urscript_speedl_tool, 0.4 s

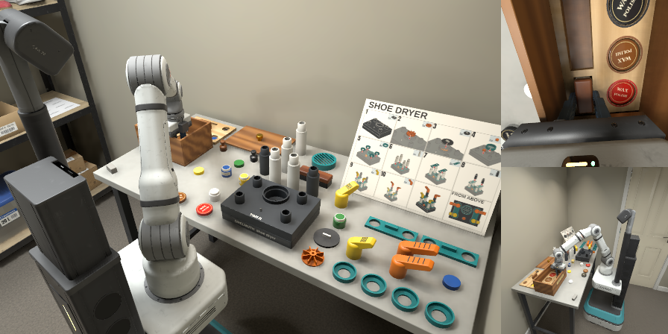R -296 705 1218, 0 100 0, 57 0 82, 31. Base. Camera 752, -2 55 83, 100 4 0

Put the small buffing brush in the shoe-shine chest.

speedl(in_tool([0.000, 0.000, 0.000, 0.00, 0.02, 0.00]), a=5)
rq_move(149)
set_base([0.000, 0.000, 0.000])
